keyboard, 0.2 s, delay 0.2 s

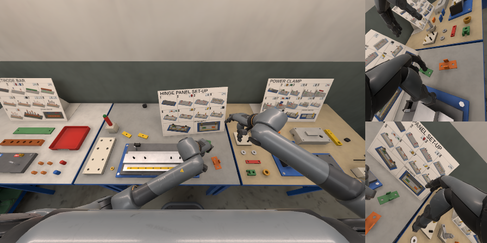R 264 525 356, 1 100 0, -26 1 97, 96, tips 17 -13 122, 29 106 123, 6 107 125, -18 107 121. L 103 619 259, -1 100 -2, -72 -2 -70, 41, tips 17 -5 121, 27 -80 113, 6 -44 75, -13 -40 66. Base. Head 0 52. Camera 715, 0 79 61, 100 0 0

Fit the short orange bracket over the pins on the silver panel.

L> d27 f16 w2 i1 e7 x13 thumb 0 -9 0 index -1 7 -1 middle 0 0 -2 ring 0 0 -1
